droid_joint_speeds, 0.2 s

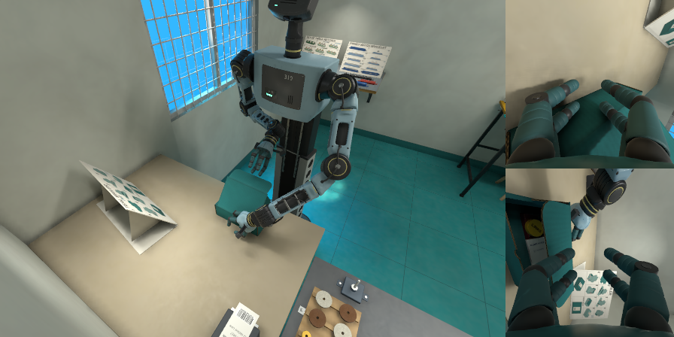R joints -22 15 -65 123 -69 -61 61, 313 29 1046, 90 16 -42, 40 10 91, 39, tips 19 -28 131, 19 28 131, -19 28 131, -19 -28 131. L joints 38 25 -70 59 95 -42 103, 487 54 848, 9 -64 -76, 7 -76 65, 30, tips 19 23 131, 19 -23 131, -19 -23 131, -19 23 131. Torso joints 880. Base. Camera 900 484 1711, -58 -47 -67, -63 78 0

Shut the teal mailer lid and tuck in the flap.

[-0.03, -0.09, 0.08, -0.25, 0.04, 0.03, 0.18, 0.64, 0.000, 0.000, 0.000, 0.000, 0.000, 0.000, 0.000, 0.000, 0.000, 0.000, 0.000, 0.000, 0.00, 0.00, 0.00, 0.01, 0.00, 0.00, 0.00, 0.73, 0.000, 0.000, 0.000, 0.000, 0.000, 0.000, 0.000, 0.000, 0.000, 0.000, 0.000, 0.000, 0.000, 0.000, 0.000, 0.00]
